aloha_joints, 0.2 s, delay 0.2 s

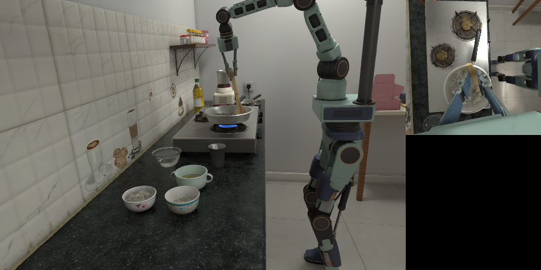R joints -41 27 -46 83 3 81 -107, 515 0 372, -7 -28 -96, -96 -23 14, 20. Torso joints 444. Base. Camera 333 1489 501, 22 -93 -29, -97 -21 -6
[-0.712, 0.469, -0.798, 1.447, 0.046, 1.416, -1.867, 0.15, 0.444, 0.000, 0.000, 0.000]

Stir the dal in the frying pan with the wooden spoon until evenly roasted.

[-0.693, 0.465, -0.770, 1.450, 0.160, 1.325, -1.769, 0.00, 0.444, 0.000, 0.000, 0.000]
